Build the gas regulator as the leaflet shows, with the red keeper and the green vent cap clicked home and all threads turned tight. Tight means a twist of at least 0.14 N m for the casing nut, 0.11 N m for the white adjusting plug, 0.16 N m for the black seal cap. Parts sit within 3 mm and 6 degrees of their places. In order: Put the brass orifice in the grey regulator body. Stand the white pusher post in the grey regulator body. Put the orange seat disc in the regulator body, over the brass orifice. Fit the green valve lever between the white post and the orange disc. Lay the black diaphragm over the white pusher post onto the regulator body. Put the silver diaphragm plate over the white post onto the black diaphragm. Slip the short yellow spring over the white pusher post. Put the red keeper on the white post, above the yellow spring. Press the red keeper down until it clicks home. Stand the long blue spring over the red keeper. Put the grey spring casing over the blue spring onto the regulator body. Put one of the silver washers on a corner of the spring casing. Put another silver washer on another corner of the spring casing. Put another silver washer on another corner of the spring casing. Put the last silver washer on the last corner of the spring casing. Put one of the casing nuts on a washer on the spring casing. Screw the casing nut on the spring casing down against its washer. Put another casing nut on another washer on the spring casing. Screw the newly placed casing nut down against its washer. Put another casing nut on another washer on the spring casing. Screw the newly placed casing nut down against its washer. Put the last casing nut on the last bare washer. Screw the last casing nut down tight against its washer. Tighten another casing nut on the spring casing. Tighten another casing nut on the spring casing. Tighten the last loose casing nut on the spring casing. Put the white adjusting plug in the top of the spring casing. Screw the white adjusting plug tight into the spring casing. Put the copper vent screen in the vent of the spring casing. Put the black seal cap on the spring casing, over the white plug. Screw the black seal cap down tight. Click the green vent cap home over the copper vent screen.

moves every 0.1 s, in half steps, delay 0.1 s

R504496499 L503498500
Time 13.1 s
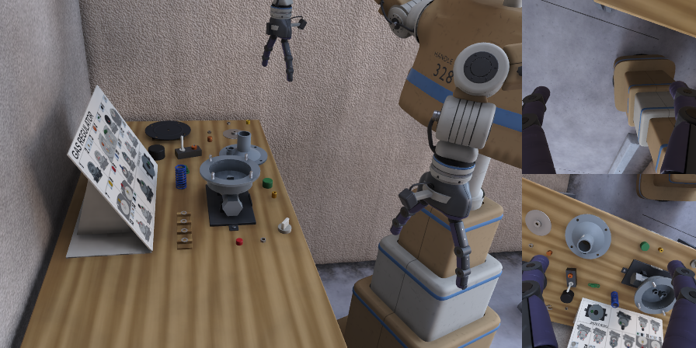C530 R519600586500600500547500412126t500426646i500574647e561515618 L578619404500600500453500588126t500575646i500426647e630532402

R504502499 L503504500e494516500
R503514500e500504487 L504514499e496536495
R503522500e504506483 L504522499e496548493
R503518500e504508486 L504520499e496548493
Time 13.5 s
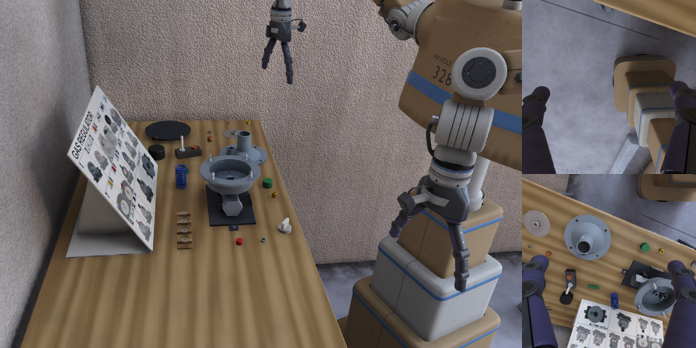C530 R519603586501600500548500412126t500426646i500574647e561516617 L578622404500600500453500588126t500575646i500426647e630535401

Re501502489 L503508500e496534495
Le496516498
hold
R504498499
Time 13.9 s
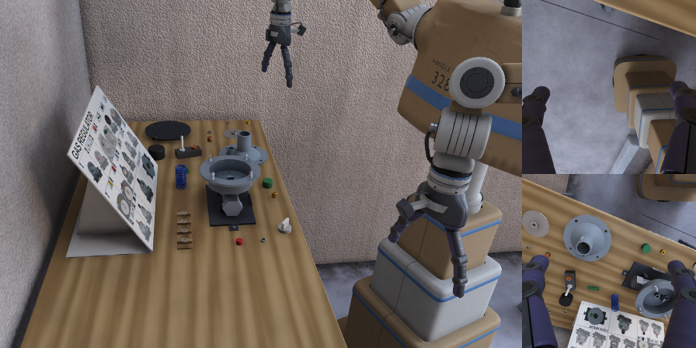C530 R519605586500600500547500412126t500426646i500574647e563516616 L578624404500600500453500588126t500575646i500426647e630542399

hold
hold
R504498502
R504498507496498501500
R505500512493496501500
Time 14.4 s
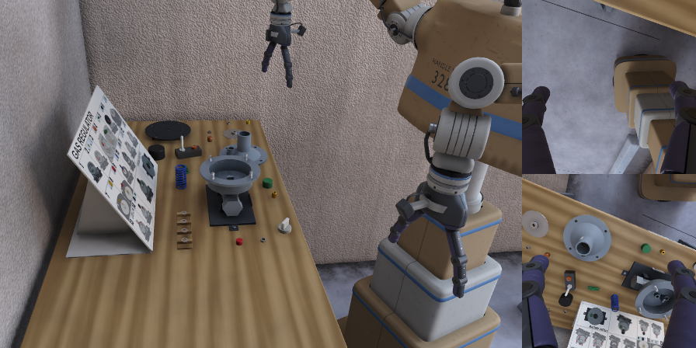C530 R519605585500600500547500412126t500426646i500574647e562516616 L578624404500600500453500588126t500575646i500426647e630542399

R506504516491494502500
R507510520487492503500
R510516518483490504500
R512522514480486504500
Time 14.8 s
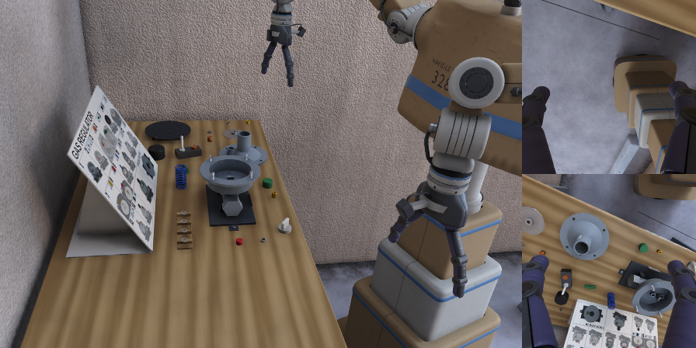C530 R519607589499600492551494414126t500426646i500574647e565520623 L578624404500600500453500588126t500575646i500426647e630542399

R517530504475480505500
R518538490474476506500
R519546470470468507500e506586545
R523548447467462510500e498598535
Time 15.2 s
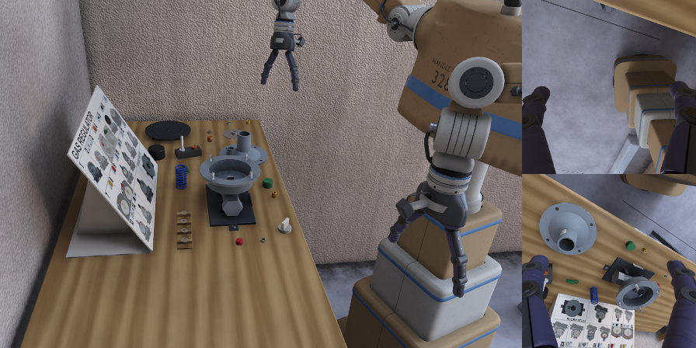C530 R522614589498597474563481425126t500426646i500574647e570533635 L578624404500600500453500588126t500575646i500426647e630542399

R525548421463454513500e489610525
R528542397465448517500e477610507 L504498499
R534532369461440522500e466614487
R540518346461430528500e451612463
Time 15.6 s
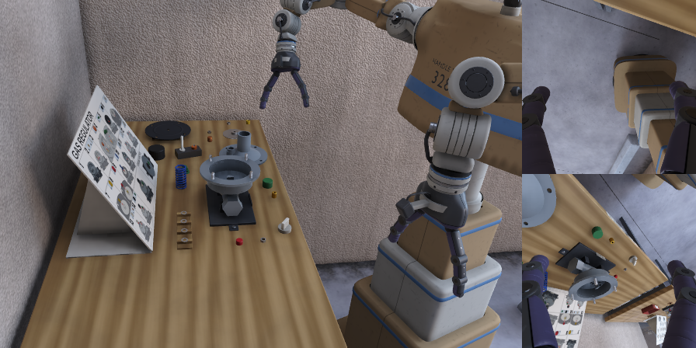C530 R526624572503586450586472457126t500426646i500574647e568555640 L578624404500600500453500588126t500575646i500426647e630542399

R547500329462424535500e434600438
R557480323462418542500e427578417
R573468326463414547500e424554401
R585456334466412555500e423530384
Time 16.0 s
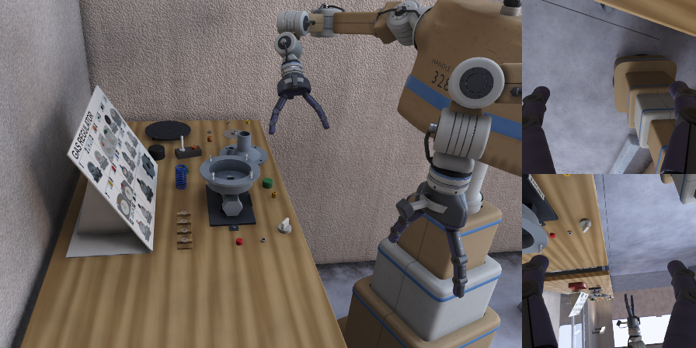C530 R536625536517572432598492517126t500426646i500574647e555576628 L578624404500600500453500588126t500575646i500426647e630542399

R598450346468408561500e426504372
R603450371473408564500e434478367
R605458395476408568500e446452365
R603468418480410569500e462434365
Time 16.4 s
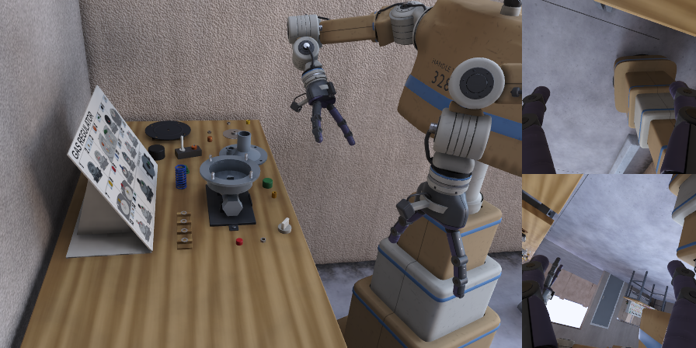C530 R556616503534568435558539571126t500426646i500574647e539577601 L578624404500600500453500588126t500575646i500426647e630542399

R596478440484412571500e478422372
R580492461489418570500e494414385
R563502475493422569500e510410392
R543508489499430564500e522410405
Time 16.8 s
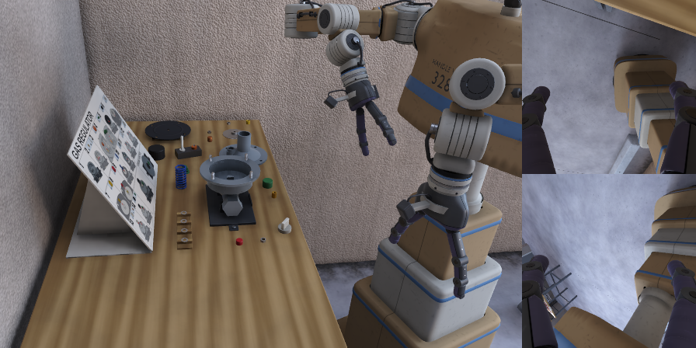C530 R576612489534580450477558578126t500426646i500574647e534561574 L578624404500600500453500588126t500575646i500426647e630542399

R528514500502436561500e531414419
R512516505502442556500e538424434
R501514510506450550500e539432446
R493510511508458543500e539444454
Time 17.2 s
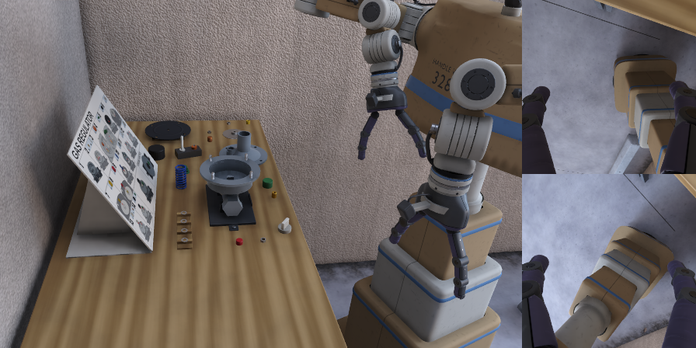C530 R582615487517591462426537556126t500426646i500574647e540542555 L578624404500600500453500588126t500575646i500426647e630542399

R488508510508464538500e536454462
R488504510506474529500e529466473
R491502508504482520500e521478482
R494500505503490513500
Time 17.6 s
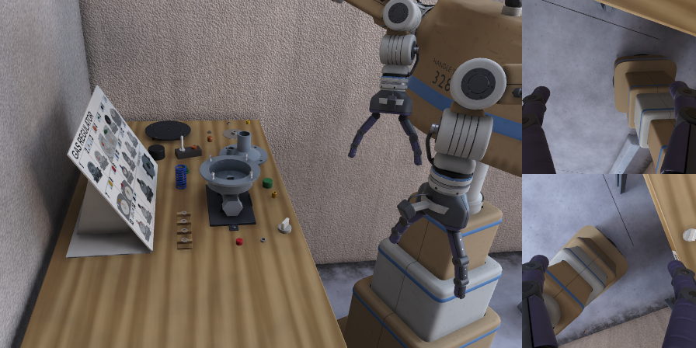C530 R579618490497596471404506529126t500426646i500574647e548531547 L578624404500600500453500588126t500575646i500426647e630542399

R498498504
hold
hold
hold
hold
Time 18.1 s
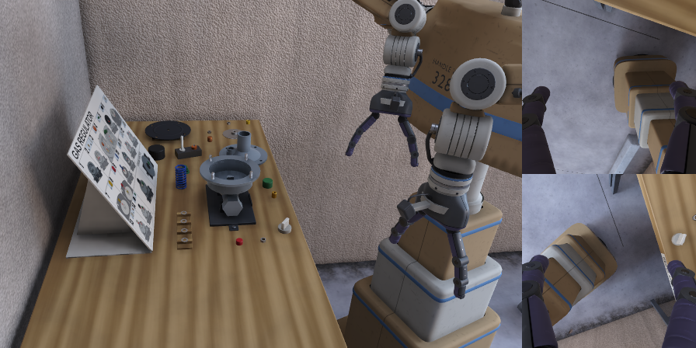C530 R578619490493596472403500524126t500426646i500574647e550529545 L578624404500600500453500588126t500575646i500426647e630542399

hold
R502496506
hold
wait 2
Rt500509500i500491500 L500514503
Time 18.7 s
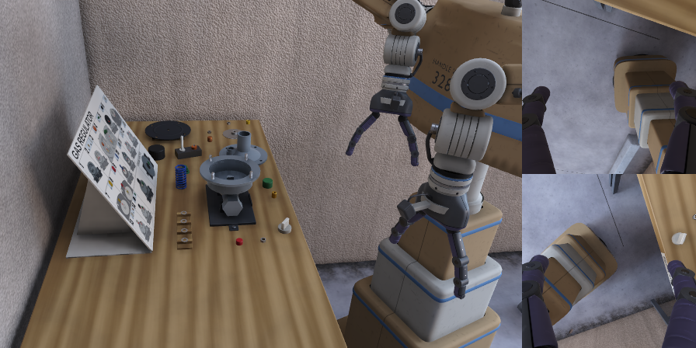C530 R578618490493596472403500524126t500426646i500574647e550529545 L578624404500600500453500588126t500575646i500426647e630542399

Rt500512500i500488500 L503524503e495500504
Rt500511500i500489500 L519498507e511474501
Rt500508499i500490499 L536460512e530452495
Rt500506500i500489500 L549426514e544432499
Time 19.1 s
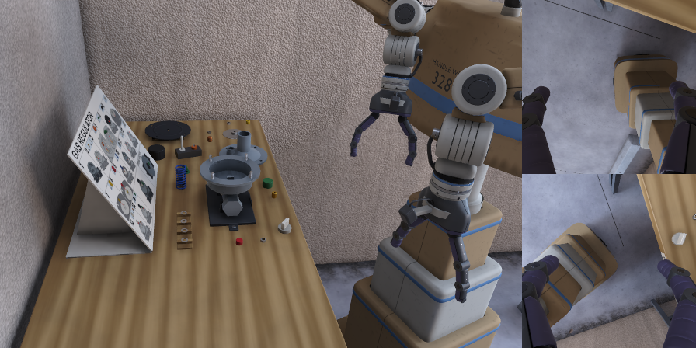C530 R578618490493596472403500524106t500438646i500561647e550529545 L580625404500600500453500588126t500575646i500426647e631540399

Rt500505500i500489500 L553406516e549424506
Rt500506500i500488500 L546404514e546430514
Rt500507500i500489500 L535410510e537438521
Rt500508500i500489500 L519428507e519456523
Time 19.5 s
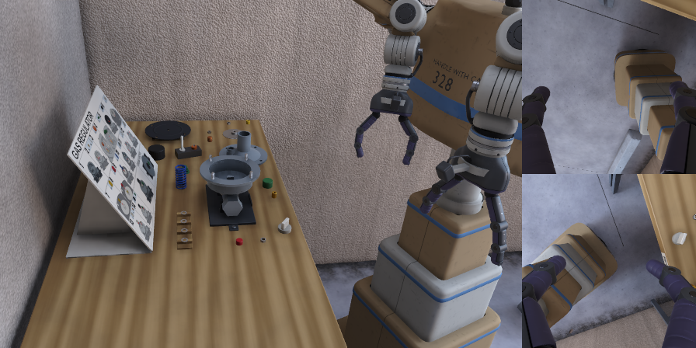C530 R578618490493596472403500524088t500445646i500549647e550529545 L590609406499600500453500588126t500575646i500426647e642525399

Rt500508500i500488500 L507450505e505468522
Rt500508500i500488500 L503474503
Rt500508500i500488500
Rt500508500i500495500
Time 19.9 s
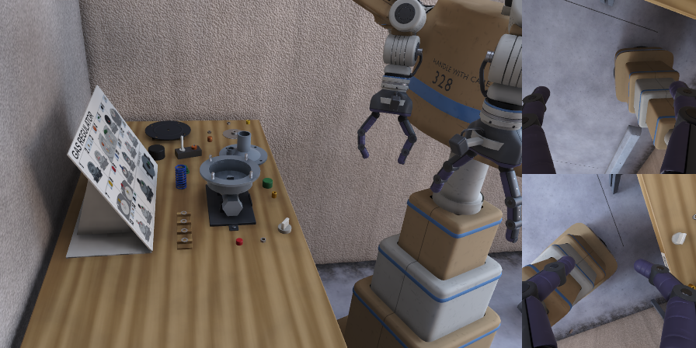C530 R578618490493596472403500524061t500456646i500534647e550529545 L592598407500600500453500588126t500575646i500426647e646517403

Rt500511500i500494500 L501496504
Rt500512500
Rt500501500
Rt500511497i500482494 L501496504
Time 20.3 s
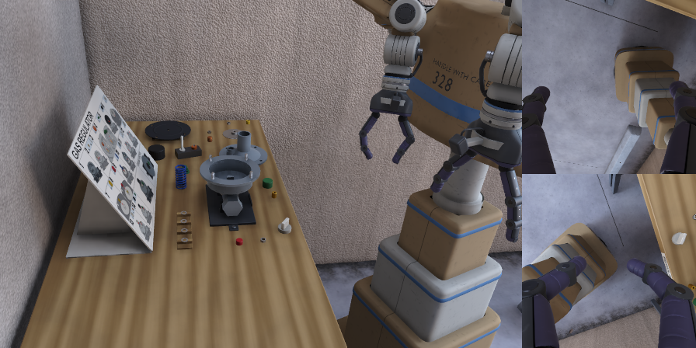C530 R578618490493596472403500524044t500467646i500528647e550529545 L592598407500600500453500588126t500575646i500426647e646517403

Rt500505500i500499500 L502494506
Rt500512498i500487496
Rt500499501i500508502
Rt500498501
